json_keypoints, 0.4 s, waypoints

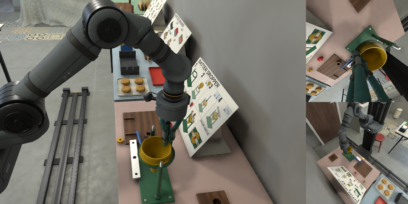R 616 103 927, 0 0 -100, 0 -100 0, 6. Base. Camera 433 -456 1541, 17 78 -60, 98 -18 5
{"arm": {"points": [616.1, 102.8, 1047.2, 616.1, 115.6, 927.1, 616.1, 89.4, 927.2]}, "base": [0.0, 0.0, 0.000]}

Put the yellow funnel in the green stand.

{"arm": {"points": [616.0, 101.7, 1046.2, 616.1, 124.7, 926.3, 616.1, 80.3, 926.0]}}
